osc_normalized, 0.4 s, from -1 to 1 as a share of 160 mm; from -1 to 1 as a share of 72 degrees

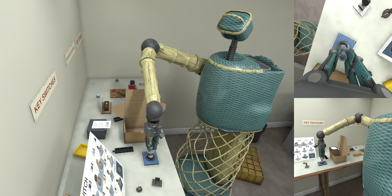R 603 305 104, 0 0 -100, 99 15 0, 22. Base. Camera 807 1048 850, -18 -85 -50, -98 18 5

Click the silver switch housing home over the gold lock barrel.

[0.002, 0.000, -0.104, 0.000, 0.000, 0.000, 0.75, 0.000, 0.000, 0.000]
